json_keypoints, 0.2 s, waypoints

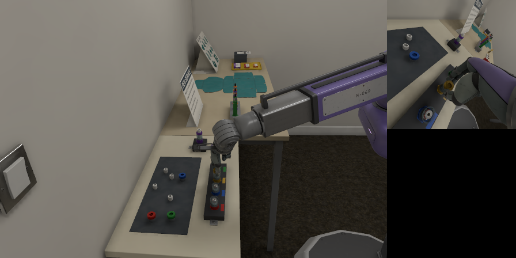R 625 195 66, 1 1 -100, 33 -94 -1, 19, tips 14 29 121, 23 63 122, 6 63 122, -8 29 64, -17 31 57. Base. Camera 423 1030 671, 28 -84 -46, -96 -29 -6
{"arm": {"points": [623.3, 194.0, 185.6, 618.1, 213.8, 65.7, 631.2, 176.8, 65.5], "thumb": [14.5, 28.6, 121.5], "index": [23.3, 62.7, 122.4], "middle": [6.4, 62.8, 122.3], "ring": [-8.0, 28.6, 64.1], "little": [-17.1, 30.8, 56.6]}, "base": [0.0, 0.0, 0.000]}

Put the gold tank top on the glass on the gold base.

{"arm": {"points": [624.1, 195.5, 185.8, 627.0, 208.0, 65.9, 622.4, 183.3, 65.8], "thumb": [15.6, 41.3, 117.6], "index": [22.0, 55.6, 120.6], "middle": [5.9, 56.4, 120.5], "ring": [-7.7, 29.1, 62.6], "little": [-16.3, 30.9, 57.4]}, "base": [0.1, -0.1, 0.000]}
